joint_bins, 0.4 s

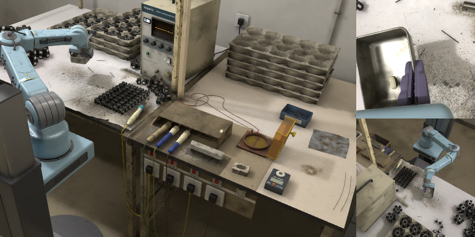R joints -70 77 -83 95 87 66 110, 650 307 128, 57 19 -80, 32 -95 0, 2. Torso joints 476. Camera -741 -957 1023, 73 38 -57, 50 -87 6

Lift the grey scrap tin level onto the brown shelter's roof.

130 128 119 171 130 122 141 0 130
